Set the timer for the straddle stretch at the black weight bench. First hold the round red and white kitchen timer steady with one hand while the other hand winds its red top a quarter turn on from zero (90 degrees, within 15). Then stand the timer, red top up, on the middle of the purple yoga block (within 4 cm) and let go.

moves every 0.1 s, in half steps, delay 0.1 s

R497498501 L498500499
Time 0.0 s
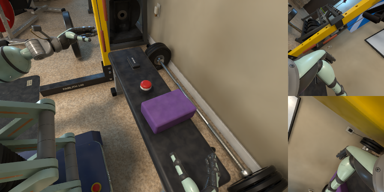C549 R537601285497499600598519504096t515488623i521606624m504606625r487607622e441602196 L444583411600498508508490401096t515512623i521394624m504394625r487393622e328602342

R498500499
Li501500500r500511501
Li502500500m501500500r500542494
Li502500500m502500500r502563467
Lr503550448
Lr502522457
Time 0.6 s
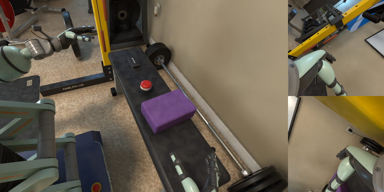C549 R537601285497499600598519504096t515488623i521606624m504606625r487607622e441602196 L444583411600498508508490401096t515512623i523395624m505394625r488439613e328602342

Lr501502478
Lr500500492
Lr500500496
L503506499501500503500r500500498
L513514498501502507500
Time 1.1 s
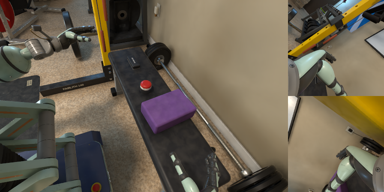C549 R537601285497499600598519504096t515488623i521606624m504606625r487607622e441602196 L444583411600498508508490401096t515512623i523394624m506394625r490460567e328602342

L528526495503506515500
L546538491504508525500
L558546491504510530500
L563550489505510532500
L564552488506510535500e562506587
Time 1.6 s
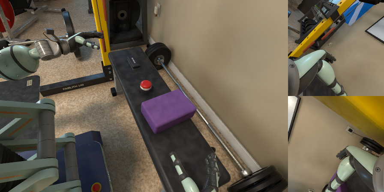C549 R537601285497499600598519504096t515488623i521606624m504606625r487607622e441602196 L454591409599516503504494400096t515512623i523394624m506394625r490460566e332603353

L564552488506510535500
L565552490504510534500
L566552489504512534500
L567552487504512534500
L567550487504510534500e597498552
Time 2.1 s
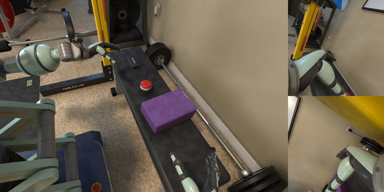C549 R537601285497499600598519503096t515488623i521606624m504606625r487607622e441602196 L472607406588547495495499400096t515512623i523394624m506394625r490460566e347604370

L567550487506510535500e602494543
L565552486506512535500e605496529
L565550486504512534500
L562548487503510531500
L551538490503508527500
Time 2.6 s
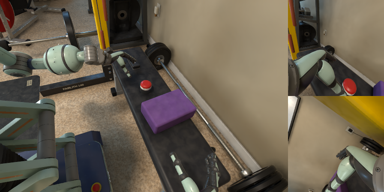C549 R537601285497499600598519503096t515488623i521606624m504606625r487607622e441602196 L490623403567574491486501401096t515512623i523394624m506394625r490460566e371603379

L534526492502506517500
L516514495501504510500
L504506497
L498500499500500500500
hold
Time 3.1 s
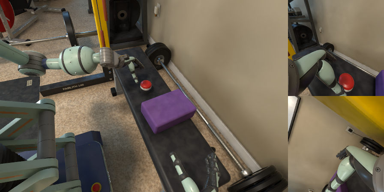C549 R537601285497499600598519504096t515488623i521606624m504606625r487607622e441602196 L498630402555583490481500402096t515512623i523394624m506394625r490460566e383602380

hold
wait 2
L496502500
hold
hold
L498500499i500501501
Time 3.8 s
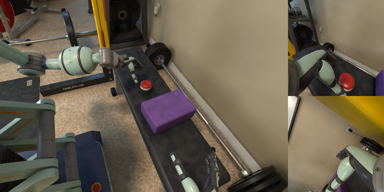C549 R537601285497499600598519504096t515488623i521606624m504606625r487607622e441602196 L498630402555583489481500402096t515512623i523394624m506394625r490460566e383602380

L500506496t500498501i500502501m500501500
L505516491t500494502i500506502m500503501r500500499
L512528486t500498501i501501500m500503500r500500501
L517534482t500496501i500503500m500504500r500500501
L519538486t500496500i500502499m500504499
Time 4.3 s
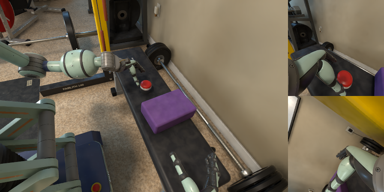C549 R537601285497499600598519504096t515488623i521606624m504606625r487607622e441602196 L500635400555583489481500402095t515509624i524400626m506397626r490460566e384603378

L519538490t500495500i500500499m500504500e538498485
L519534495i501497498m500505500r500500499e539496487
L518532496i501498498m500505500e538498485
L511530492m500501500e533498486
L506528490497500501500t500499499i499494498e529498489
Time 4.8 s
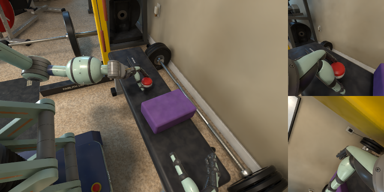C549 R537601285497499600598519504096t515488623i521606624m504606625r487607622e441602196 L506642399556582491481502402087t515503625i526402626m506398624r490460566e389604374

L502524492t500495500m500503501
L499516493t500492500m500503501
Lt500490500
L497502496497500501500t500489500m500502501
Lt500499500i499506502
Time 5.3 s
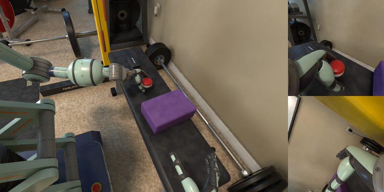C549 R537601285497499600598519504096t515488623i521606624m504606625r487607622e441602196 L507645398556582490482501402083t516493624i525394624m506396625r490460566e391604373

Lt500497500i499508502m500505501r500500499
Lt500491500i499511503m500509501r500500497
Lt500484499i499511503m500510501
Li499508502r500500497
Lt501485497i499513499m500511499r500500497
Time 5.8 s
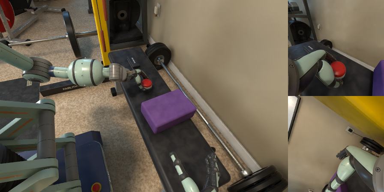C549 R537601285497499600598519504096t515488623i521606624m504606625r487607622e441602196 L507646397555583490482500402060t516480624i524405627m506406626r490460563e391604372

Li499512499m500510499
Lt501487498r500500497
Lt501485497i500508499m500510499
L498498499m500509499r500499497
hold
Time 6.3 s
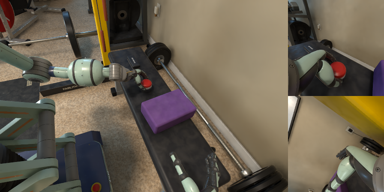C549 R537601285497499600598519504096t515488623i521606624m504606625r487607622e441602196 L506646397555583490482500402055t515480624i524409626m506410625r490460559e391604373

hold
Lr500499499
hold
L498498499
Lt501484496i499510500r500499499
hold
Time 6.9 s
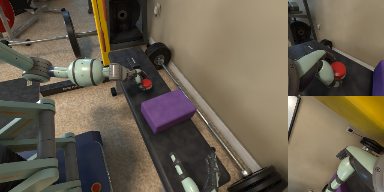C549 R537601285497499600598519504096t515488623i521606624m504606625r487607622e441602196 L506646397555583490482500402055t515480624i524409625m506410625r490458556e391604373

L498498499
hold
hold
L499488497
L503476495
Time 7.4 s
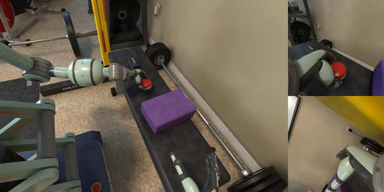C549 R537601285497499600598519504096t515488623i521606624m504606625r487607622e441602196 L507646397555583490482500402055t515480624i524409625m506410625r490457556e391604372

L509458489
R497500501 L511440481
R494502510499500497500 L515430469500498500500
R490504526497498496500 L520428456500496500500e551490487
R484508549497496494500 L522430444e555488483
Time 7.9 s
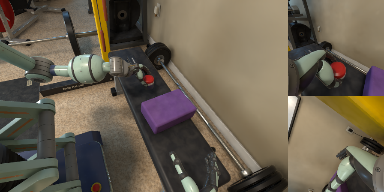C549 R537601286497499600598518504096t515488623i521606624m504606625r487607622e441602197 L509633393555583490482500402055t515480624i524409625m506410625r490457556e394603372

R480512569496496491500 L520434436500498500500e556490474
R476516580497496489500 L519438428500498500500e559484480
R474516584495494488500 L519442424e561476493
R474516584495494488500 L520444422500498500500e564466504
R475514582495496488500 L519448421e565460506
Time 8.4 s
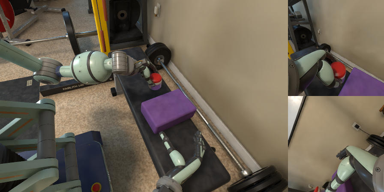C549 R532605305492503600599510508096t515488623i521606624m504606625r487607622e442606207 L516615375556583492485500401055t515480624i524409625m506410625r490457556e406600368

R475514582494496490500 L516452422e561466488
R476512576494496490500 L513458427500500500500e555478467
R482510554498496492500 L510468446e544486467
R489506533498498495500 L506480464e531488476
R493502517 L503490483
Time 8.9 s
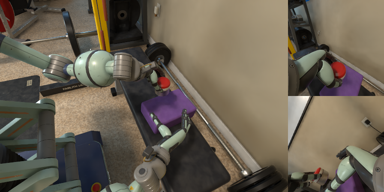C549 R526609326488508599599500512096t515488623i521606624m504606625r487607622e444608221 L521603356556583492486500401055t515480624i524409625m506410625r490457556e419594364

L498496495500500500500t502483497i499509501
hold
hold
hold
hold
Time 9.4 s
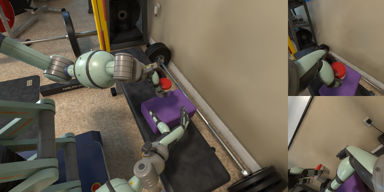C549 R525609328488508599599500512096t515488623i521606624m504606625r487607622e444608222 L521602354556583492486500401055t515480624i524409626m506410625r490457556e420594363

R495496497
hold
hold
R496498500
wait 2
R497498510
R497498521r500499500
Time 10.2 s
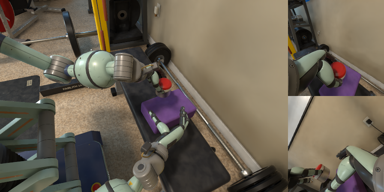C549 R525609328488508599599500512096t515488623i521606624m504606625r487607622e444608222 L521602354556583492486500401055t515480624i524409626m506410625r490457556e420594363

R496498541t500505501i500497501m500498500e532490534
R494498556500498500500t500501500i500499500m500499500r500499500e540486538
R495496559t500503501r500497500e541484541
R492496560t500503501i500497501m500498500r500499500e542482539
R490498554i500495501m500495500r500496500e539482538
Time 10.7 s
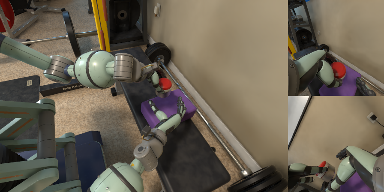C549 R525609341487508599599500513096t515491624i521604624m504605625r488604622e449607229 L521602354556583492486500401055t515480624i524409626m506410625r490457556e420594363

R488498546t500504500i500494501m500495500r500495500e533482535
R489498540t500504500i500495500m500495500e533482532
R489498537t500504500i500497500m500495500r500495500e532482529
R489496528t500504500i500496500m500495500r500495500e528484524
R490494517t500501500i500501500m500499500e523486517
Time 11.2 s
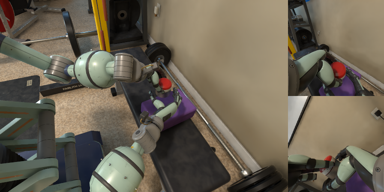C549 R523610353487508599599500513084t515498625i521596626m504597625r488597622e454604236 L521602354556583492486500401055t515480624i524409626m506410625r490457556e420594363

R491492509t500507501i500497500m500498500e522488510
Rt500501500i500499500m500498500e522488505
Rt500505500i500497500
Rt500497499i500501500r500499500
Rt500500499i500497499m500496500r500495500 Lt502482496i499510500
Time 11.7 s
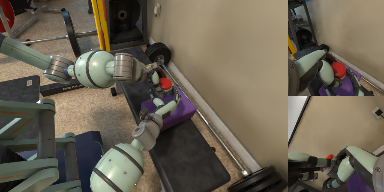C549 R523610355487508599599499513076t515503625i521593626m504594625r488595622e454604239 L521602354556583492486500401055t515480624i524409626m506410625r490457556e420594363

Rt500503500i500494500m500493500r500492500
Rt500508500i500491500m500490500r500490500
Rt500511500i500490500m500489500r500490500
Rt500502500i500499500m499500500r500496500
Rt500505500i500498500m500501500
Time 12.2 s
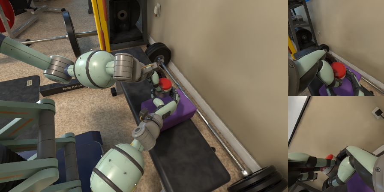C549 R523610355487508599599500513059t516510624i521584625m504584626r488582622e454604239 L521602354556583492486500401055t515480624i523409626m506410625r490457556e420594363

Rt500511499i500495500m500499499
Rt500515499i500492500m501496499
hold
Rt501517498i500486499m500490499r500497500
Rr500495500
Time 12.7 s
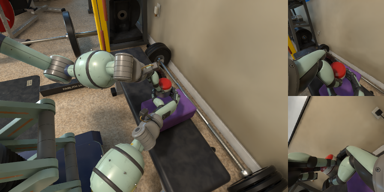C549 R523610355487508599599500513057t515513624i521585626m504586625r488582622e454604239 L521602354556583492486500401055t515480624i523409626m506410625r490457556e420594363

hold
hold
Rm500492499 L497498501500504500500
L497498501500512500500
L497498501501522498500
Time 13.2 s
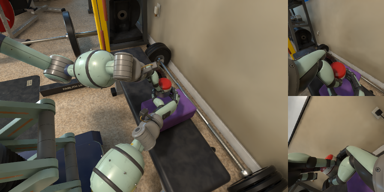C549 R523610355487508599599500513056t515513625i521584626m504584625r488577622e454604239 L521602354555583491484500401055t515480624i523409626m505410625r490457556e420594364

L498498503501530498500
L497498505501534498500
L497498505500536500500
L497498505500536500500
L498498503501536498500e487484543
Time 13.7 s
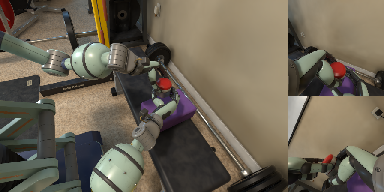C549 R523610355487508599599500513056t516513625i521584626m504584625r488577622e454604239 L521602354550583475455500411055t515480624i523409626m505410625r490457556e414594372

L498498503499538497500
L500498504498538499500
L500498504500536500500
L500496504501536498500
L500498504501538498500
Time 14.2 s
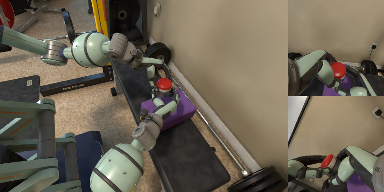C549 R523610355487508599599500513056t516513625i521584626m503584625r488577622e454604239 L520602355538583459427500432055t515480624i523409626m505410625r490457556e409590384

L500498504499536497500
R490494501 L501498503498536499500
L501498503500538500500
L501496503501538498500
L501496503501536498500
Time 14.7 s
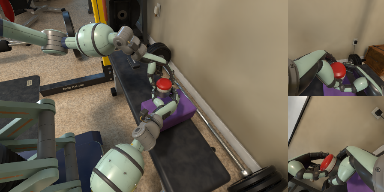C549 R523610355487508599599500513056t516513625i521584626m503584625r488577622e454604238 L520603356521583448408500461055t515480624i523409626m505410625r490457556e408583392

L502498501500536500500
L502498501498536499500
L502498501499536497500
L500498500501536498500
L500496500500536500500
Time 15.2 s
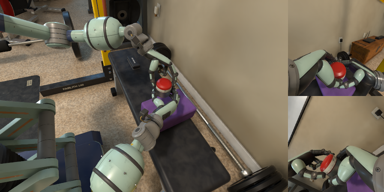C549 R523610355487508599599499513056t516513625i521584626m503584625r488577622e454604238 L521603357503583444400500495055t515480624i523409626m505410625r490457556e413577395

L501498498500534500500
L501498498500524500500
L499496497498516499500
hold
L497496498501502498500
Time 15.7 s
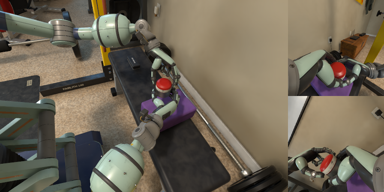C549 R523610354487508599599499513056t516513625i522583626m503584625r488577622e454604238 L521602357489582444402500519055t515480624i523409626m505410625r490457556e420573392

hold
L497498496
Rt500513498i499491499m501495499
Rt500504500i499497500m500498500 Lt501483496m501507500
Rt500499500i500501500m500501500
Rr500501500 Lt501482496
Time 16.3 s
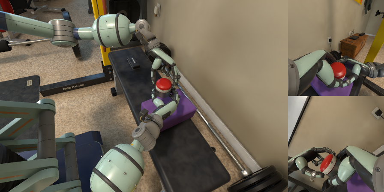C549 R523610354487508599599499513058t516512625i522584625m503584625r488577622e454604238 L521602357489583445402500519055t515481624i523409626m505410625r490457556e420573392

Rt500499500i500501500m500501500r500502500 L497498498
Ri500501500m500502500
Rt500497500i500503500m500503500r500504500
Rt500492500i500506500m500506500r500509500
Rt499493500r500511500
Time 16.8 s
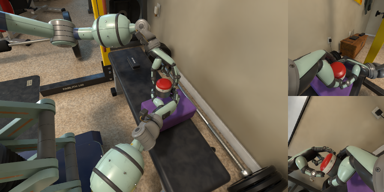C549 R523610355487508599599500513063t516509625i522587626m503587625r488581622e454604239 L521602357490583445402500519055t515480624i523409625m506410625r490457556e420573392

Ri499502500m501502500
Ri499500500m501501500r500504500
R493492492t500496500i500503500m500503500r500504500
R494492483t500498500i500502500m500502500r500502500
R495490468t500495500i500505500m500505500r500505500
